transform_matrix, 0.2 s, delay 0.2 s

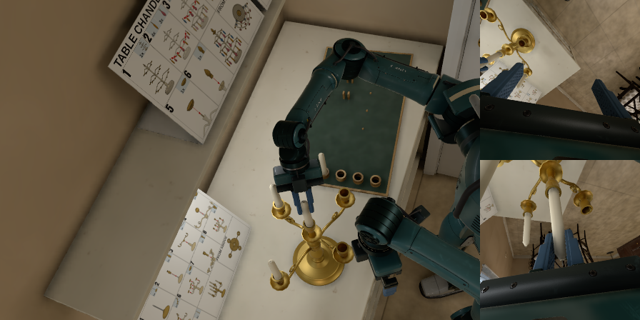R 496 -108 412, 6 49 -87, -99 11 0, 17. L 398 122 582, 0 0 -100, 0 100 0, 110. Base. Camera 525 443 1626, 7 -52 -85, -95 22 -21
right matrix: -0.097 -0.994 0.055 0.496 -0.867 0.112 0.486 -0.108 -0.489 0.000 -0.872 0.412; gripper: 0.017
left matrix: -1.000 -0.001 0.000 0.398 -0.001 1.000 -0.001 0.122 0.000 -0.001 -1.000 0.582; gripper: 0.110
base: 0.000 0.000 0.000

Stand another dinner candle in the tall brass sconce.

right matrix: -0.098 -0.994 0.055 0.496 -0.866 0.112 0.486 -0.108 -0.489 0.000 -0.872 0.403; gripper: 0.000
